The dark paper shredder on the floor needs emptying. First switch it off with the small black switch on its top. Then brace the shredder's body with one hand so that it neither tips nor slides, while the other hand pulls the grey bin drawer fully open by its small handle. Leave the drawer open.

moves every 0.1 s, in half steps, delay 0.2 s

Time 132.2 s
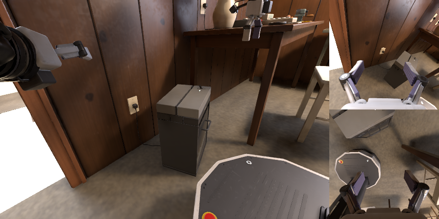C528 R587518422500600500572500569096e618395444 L441516333488527596594472519096e432429255

R502500500 L502498498
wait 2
L500498500
hold
R502498498
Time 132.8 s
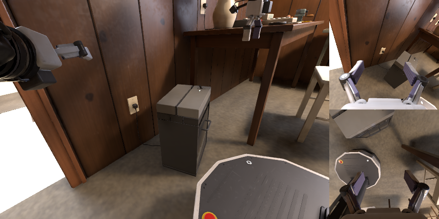C528 R587518422500600500572500569096e618395444 L441516333488527596594472519096e432429255

hold
hold
hold
hold
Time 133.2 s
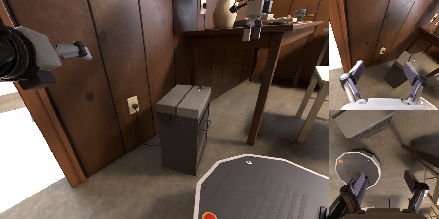C528 R587518422500600500572500569096e618395444 L441516333488527596594472519096e432429255

hold
hold
hold
hold
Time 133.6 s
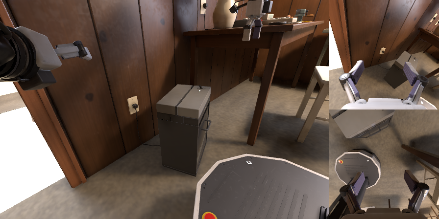C528 R587518422500600500572500569096e618395444 L441516333488527596594472519096e432429255

hold
hold
hold
hold
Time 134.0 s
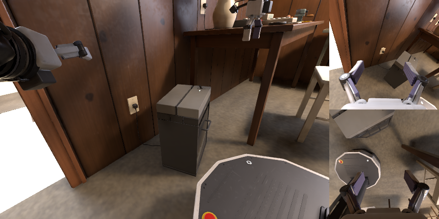C528 R587518422500600500572500569096e618395444 L441516333488527596594472519096e432429255

hold
hold
hold
hold
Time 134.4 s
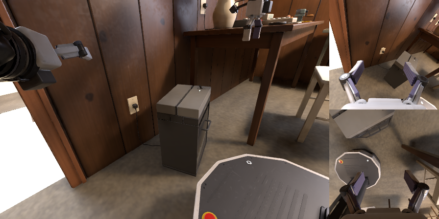C528 R587518422500600500572500569096e618395444 L441516333488527596594472519096e432429255

hold
hold
hold
hold
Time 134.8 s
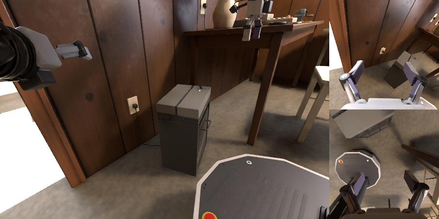C528 R587518422500600500572500569096e618395444 L441516333488527596594472519096e432429255

hold
hold
hold
hold
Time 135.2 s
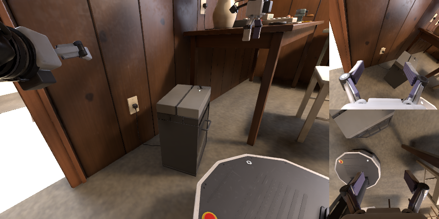C528 R587518422500600500572500569096e618395444 L441516333488527596594472519096e432429255

hold
hold
hold
hold
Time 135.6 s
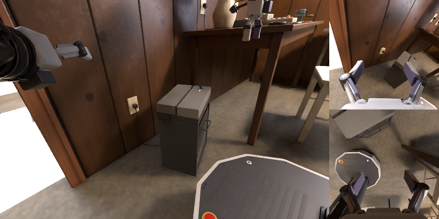C528 R587518422500600500572500569096e618395444 L441516333488527596594472519096e432429255

hold
hold
hold
hold
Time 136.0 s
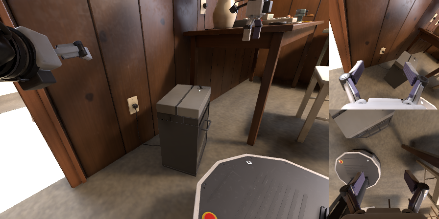C528 R587518422500600500572500569096e618395444 L441516333488527596594472519096e432429255

hold
hold
hold
hold
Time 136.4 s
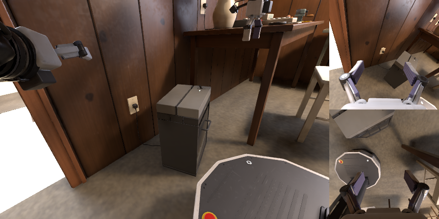C528 R587518422500600500572500569096e618395444 L441516333488527596594472519096e432429255

hold
hold
hold
hold
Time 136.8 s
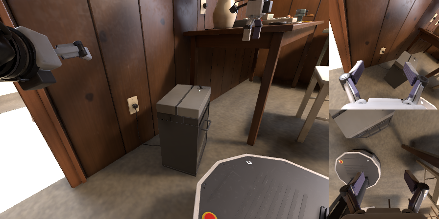C528 R587518422500600500572500569096e618395444 L441516333488527596594472519096e432429255

hold
hold
hold
hold
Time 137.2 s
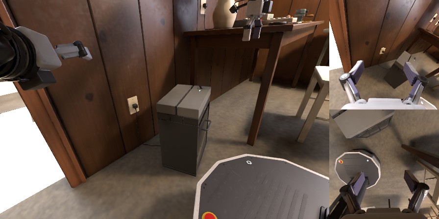C528 R587518422500600500572500569096e618395444 L441516333488527596594472519096e432429255

hold
hold
hold
hold
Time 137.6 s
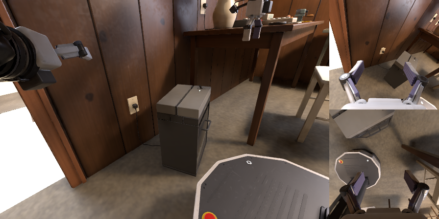C528 R587518422500600500572500569096e618395444 L441516333488527596594472519096e432429255

hold
hold
hold
hold
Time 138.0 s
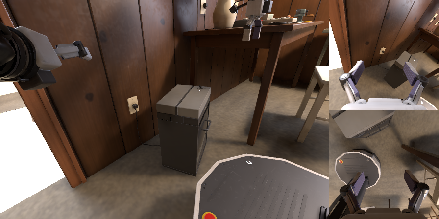C528 R587518422500600500572500569096e618395444 L441516333488527596594472519096e432429255

hold
hold
hold
hold
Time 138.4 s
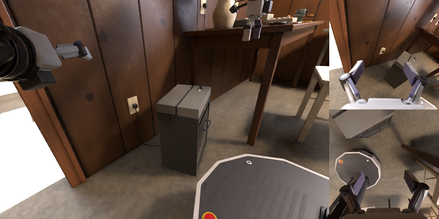C528 R587518422500600500572500569096e618395444 L441516333488527596594472519096e432429255

hold
hold
hold
hold
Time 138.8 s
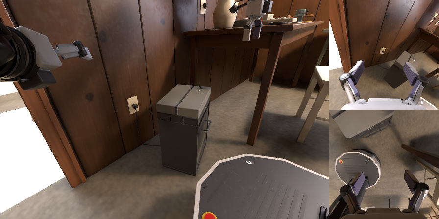C528 R587518422500600500572500569096e618395444 L441516333488527596594472519096e432429255

hold
hold
hold
hold
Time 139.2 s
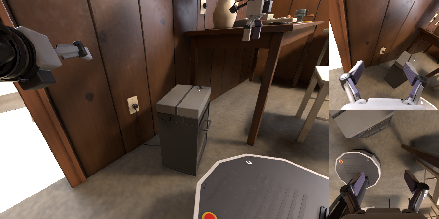C528 R587518422500600500572500569096e618395444 L441516333488527596594472519096e432429255

hold
hold
hold
hold
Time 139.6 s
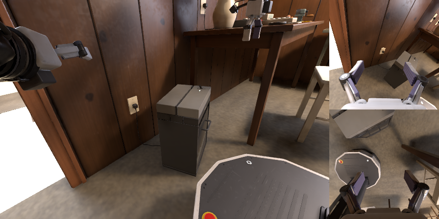C528 R587518422500600500572500569096e618395444 L441516333488527596594472519096e432429255

hold
hold
hold
hold
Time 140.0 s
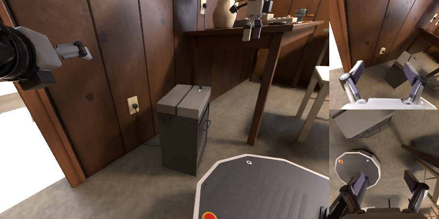C528 R587518422500600500572500569096e618395444 L441516333488527596594472519096e432429255

hold
hold
hold
hold
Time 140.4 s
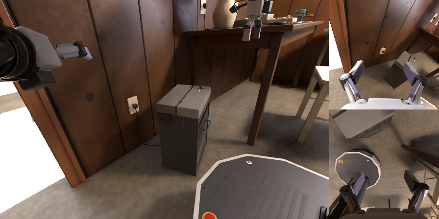C528 R587518422500600500572500569096e618395444 L441516333488527596594472519096e432429255

hold
hold
R493510507502496504460 L516512520496506504460
R484520516505492509460 L530526543491512507460
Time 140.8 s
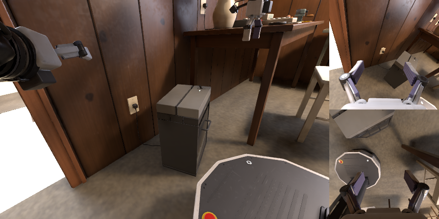C528 R587518422500600500572500569096e618395444 L441516333488527596594472519096e432429255

R475532530509482507460 L541540567487518509460
R470536535512474501460 L550546579485522511460
R473534529515470493460 L554550584483524512460
R477530526517468488460 L556552584483526512460
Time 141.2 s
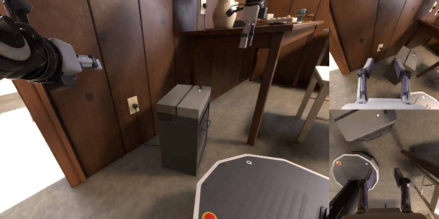C528 R583523426497600504565499576048e612397446 L447522344496533594597477511051e430429276

R477528524519470488500 L556550582483526512482
R475530530523472490500 L556550582483524512500
R466540539526476497500 L554550582485524513500
R455554548530482503500 L554552582483524512500
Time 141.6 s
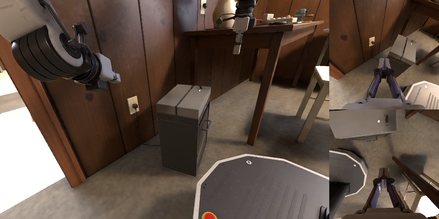C528 R577530432503599517546484587000e586399443 L459534362510545589599486495000e437432312

R446564555528490517500 L552550584483524512500
R442566558523496528500 L552550582483524512500
R444566561518500536500 L554550584483524512500
R444564561514502538500 L554550584482524514500
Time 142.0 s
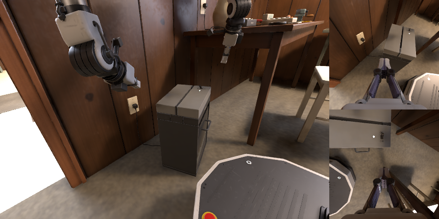C528 R567542443495593536538469587000e567412439 L470545380522556580597493478000e452436337

R444562559512502539500 L552552582482524514500
R446560555510500539500 L548550579483524512500
R451556549508498539500 L544548577483522512500
R455552546507496535500 L541542571485520513500
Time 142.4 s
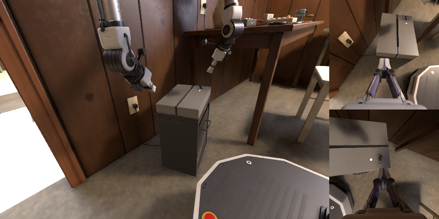C528 R554556455472585544547472584000e566430443 L481557398530567568592498462000e469441353

R466538537503496528500 L531532555489516511500
R477524526502496520500 L518520536493510507500
R489510513503498510500 L506508517
hold
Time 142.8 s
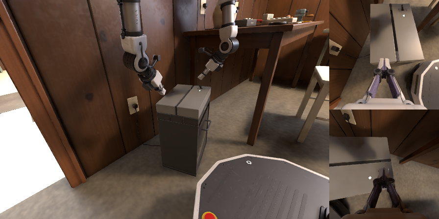C528 R545566464453576546550480584000e568445444 L490565413534576556586500449000e482449359

L496498500500500502500
hold
hold
hold
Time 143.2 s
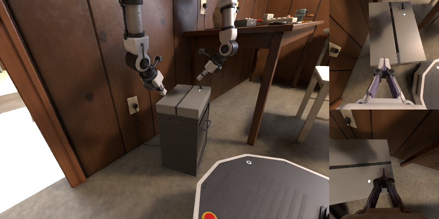C528 R545567465451574546550481584000e569448444 L490566414533577555586500448000e483450360

hold
R500496498 L500496496
L501496494
R500496498
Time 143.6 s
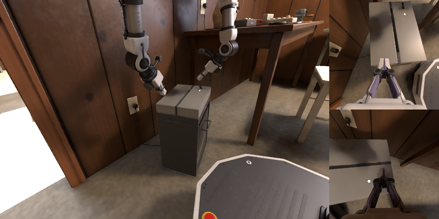C528 R545567465451574546550481584000e569448444 L490566414533577555586500448000e483450360

hold
hold
hold
hold
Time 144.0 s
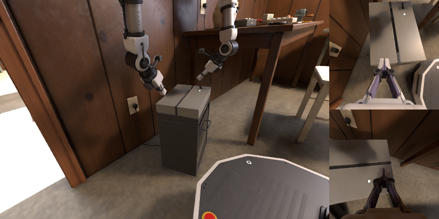C528 R545567465451574546550481584000e569448444 L490566414533577555586500448000e483450360

hold
hold
hold
hold
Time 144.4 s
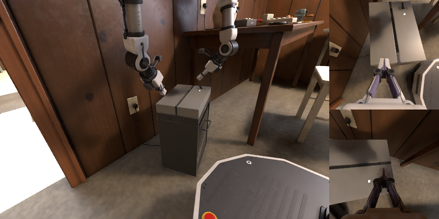C528 R545567465451574546550481584000e569448444 L490566414533577555586500448000e483450360

hold
R490510499496504502500
R482524502494506503500
R481532504496504502500
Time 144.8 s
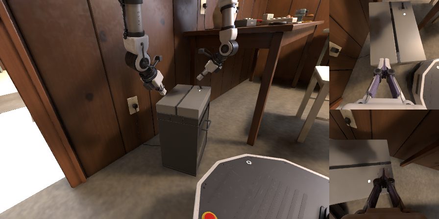C528 R544567465451574546551481584000e569448444 L490566414533577555586500448000e483450360

R486532503498502500500
R492526501
R500518498
R511510493
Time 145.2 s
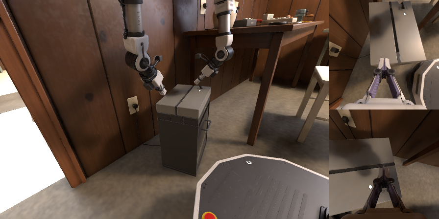C528 R541574466451575545553484583000e566454442 L490566414533577555586500448000e483450360

R515502491
R517498492
R517496492
R519496490
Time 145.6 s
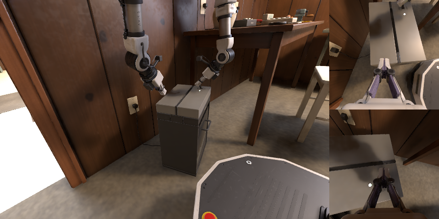C528 R543576465451575545553484583000e566457441 L490566414533577555586500448000e483450360

R517498492
R509498495
hold
hold
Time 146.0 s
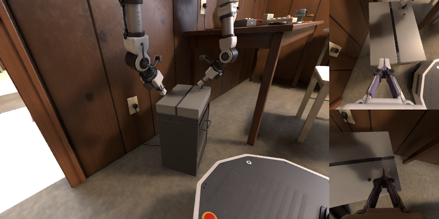C528 R546576464451575545553484583000e568456443 L490566414533577555586500448000e483450360

hold
R508480483 L502502500
R517466470498502500500 L502504500
R526466462496506500500 L504506502
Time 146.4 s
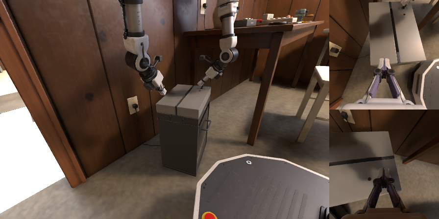C528 R546575463451575545553484583000e568456443 L490566414533577555586500448000e483450360

R530476465492512501500 L504506502
R536488463486520503500 L504508504500502500500
R540494464481526504500 L504508504
R542498462479530506500 L504510502
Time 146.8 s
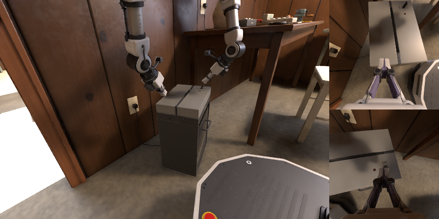C528 R552569456454577545558488580000e569451444 L491568415533577555586500448000e483452360

R542498464479532506500 L504510502
R544498464481534504500 L502510504
R544500460482534502500 L502508502
R545504456480534502500 L502508500
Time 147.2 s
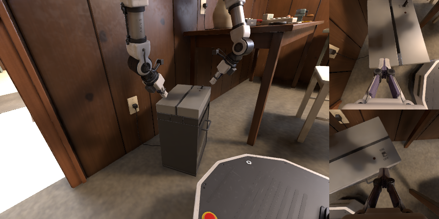C528 R561569449461582543575502566000e571449446 L491570416534577555585500448000e484455359

R541510456482532502500 L502506500
R537522450482534500500 L502506502
R532538443482534500530 L502506500
R518560438484534502500 L502506498
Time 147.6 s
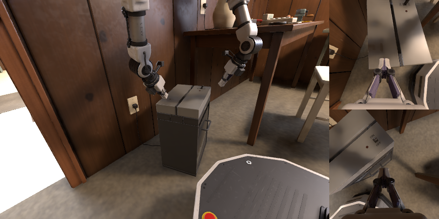C528 R570571440470587540589511544000e572451446 L492572417533577555585500448000e484457359

R504578436487534507500 L502504500
R490586443491534511500 L502504500
R481586450492534515500 L502506500
R476584455494534518500 L502506498
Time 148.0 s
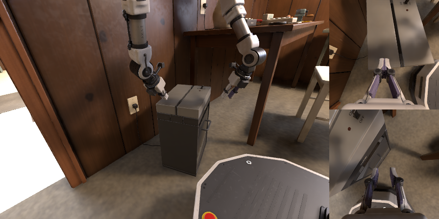C528 R573585427476590537597518520030e564464438 L492574417533577555585500448000e484459359

R476578459496534518500 L500506498
R475570469498532520500 L500506498
R474564481500532522500 L500506498
R472554497502530522500 L502504498
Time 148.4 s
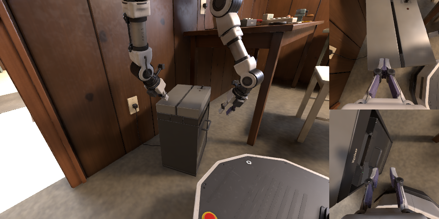C528 R568603419475588539595530494030e558483424 L492575418533577555585500448000e484461358

R469546511504530522500 L502506498
R470536521506528523500 L502506498
R473528523506524523500 L500506498
R480518520504518519500 L500504498
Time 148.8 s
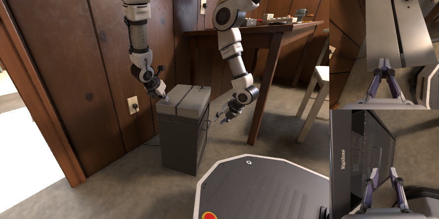C528 R562615419470583547585546474030e559495415 L492577418533577555585500448000e485463358

R487512513503512512500 L500502498
R491504507501506506500 L500500498500498500500
R498500502
hold
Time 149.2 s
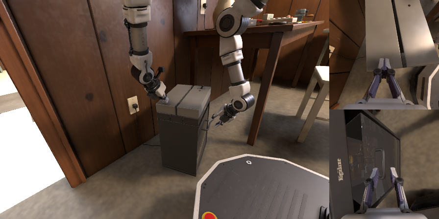C528 R558619423467578553575556465030e561501411 L492578418533577555585500448000e484464357

hold
hold
R500498500
L502496500
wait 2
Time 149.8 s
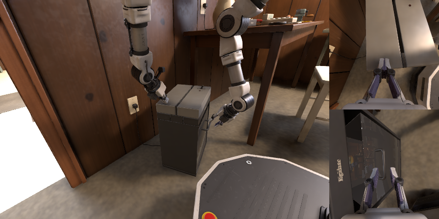C528 R558619423467578553575556465030e561501410 L492578418533577555586500448000e485465357

hold
L500504498
L500512498
L502516496
L502516496
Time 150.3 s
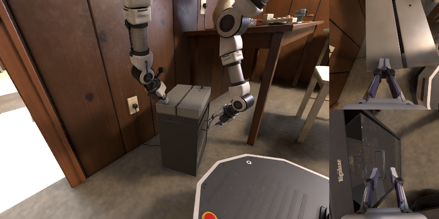C528 R558619423467578553575556465030e561501410 L492579418533577555586500448000e485465357

L502518496
hold
L502518496498500500500
hold
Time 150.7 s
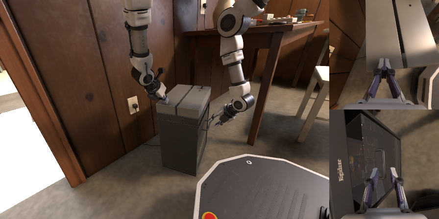C528 R558619423467578553575556465030e561501410 L492579418533576556586500448000e485467357

hold
R493514509
R486528521
R485532525 L502516496
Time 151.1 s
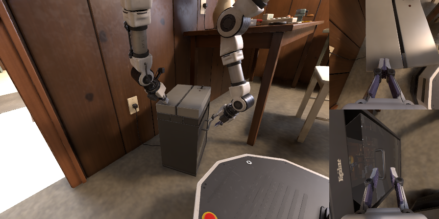C528 R558619423467578553575556465030e561501410 L492579418534576556585500448000e484467356

R488530521 L502514496
R488526519 L502512496
R490522515
R495512510
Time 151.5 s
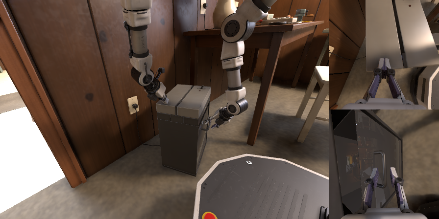C528 R554626428467578553575556465030e565506408 L492579418534576555585500448000e484467357

hold
hold
R500498500500500500470
hold
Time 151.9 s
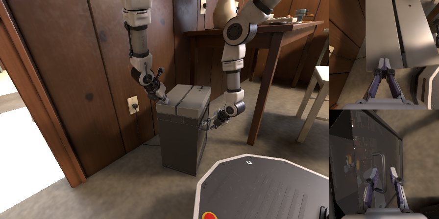C528 R553629430467578553575556465030e567508407 L492579418534576555585500448000e484467357

hold
hold
R498498500500502500500
hold
L502514496
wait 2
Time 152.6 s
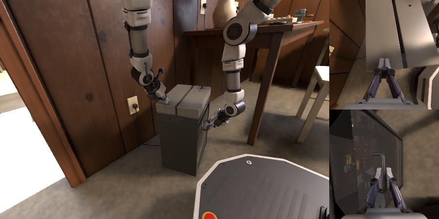C528 R554629430467578553576556465009e567508407 L492579418534576555585500448000e484467357

R519498490
R542500478
R561500470
R566500468 L502512496
R568500467
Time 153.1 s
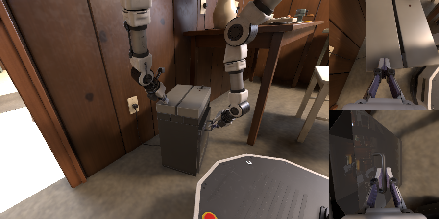C528 R559629427466578553575556466009e568509407 L492579418534576555585500448000e484467357

R568500465
R568500467
R566500466
R557500472 L502514496
